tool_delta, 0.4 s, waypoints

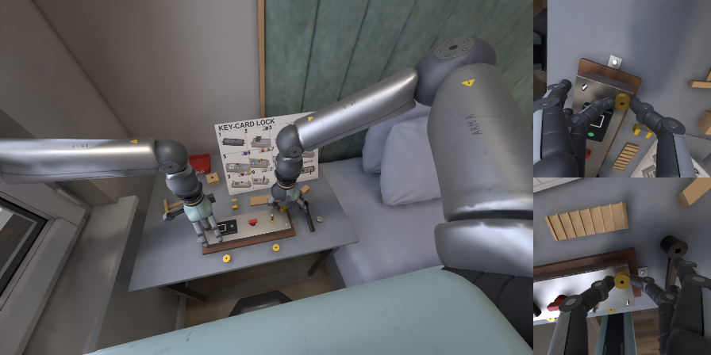R 61 579 338, 1 100 1, 100 -1 9, 18, tips 0 -19 144, 23 78 145, 0 17 146, -23 78 145. L -211 583 282, 0 100 0, -45 0 89, 19, tips 0 19 145, 23 -78 145, 0 -17 147, -23 -82 144. Base. Camera 656, 0 77 64, 100 0 0

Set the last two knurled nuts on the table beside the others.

R500500500500500500485t500521491i500499500m500468484r500500500 L501500497500500500501t500501500i500500500m500499500r500498499 B500500500
